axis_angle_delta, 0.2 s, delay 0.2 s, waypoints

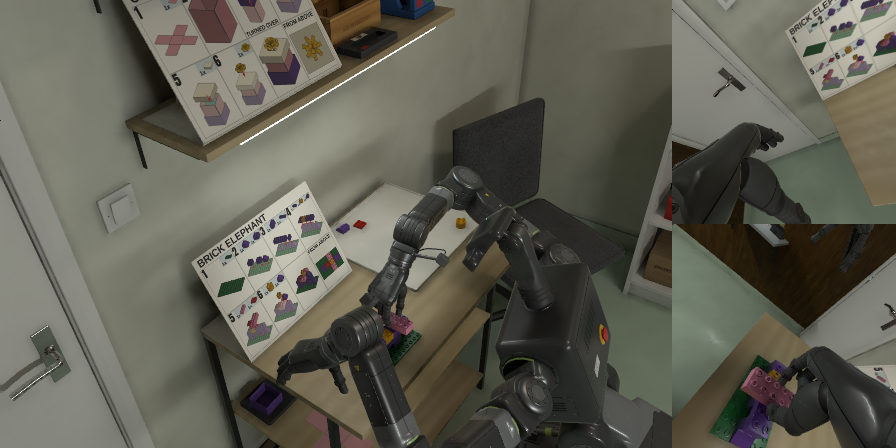R 467 75 876, 0 0 -100, 27 96 0, 15, tips 19 25 124, 20 65 126, 6 45 63, -10 43 56, -22 42 51. L 500 412 1015, 0 0 -100, -100 0 0, 96, tips 15 12 123, 21 -106 124, 4 -106 125, -13 -107 122, -28 -104 102. Base. Camera 77 1090 2001, 36 -71 -61, -91 -41 -7

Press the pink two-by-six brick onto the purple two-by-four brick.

right position: 0.4 0.0 -0.2; rotation: -0.31 -0.95 0.00 3.9; gripper: 0.0; thumb: 0.3 2.9 -1.0; index: 0.0 -2.9 -1.2; middle: 0.0 0.0 0.0; ring: 0.0 0.0 0.0; little: 0.0 0.0 0.0
left position: 0.0 0.0 0.0; rotation: 0.67 -0.74 -0.03 0.1
base: 0.0 0.0 0.0
